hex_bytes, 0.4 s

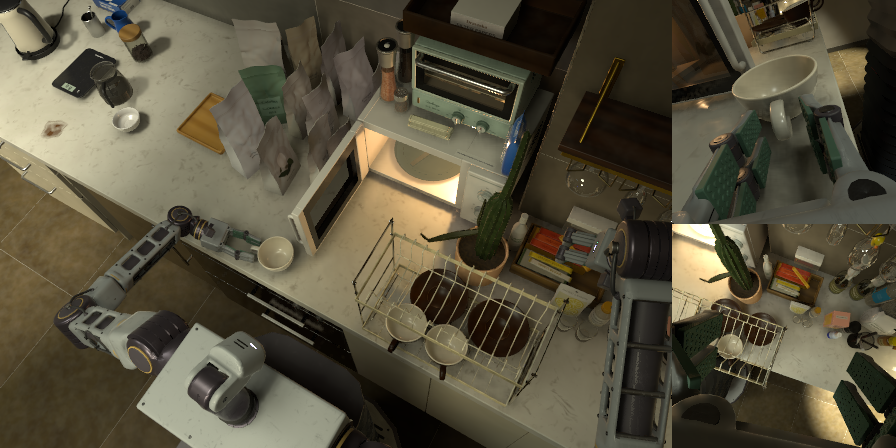R 336 848 359, 10 94 33, 89 7 -45, 112. L -424 1424 704, 90 30 -30, -32 1 -95, 41. Camera 1460, -10 87 47, 99 12 0

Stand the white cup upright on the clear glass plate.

8008008008008008000028087FB80E800800800FCD
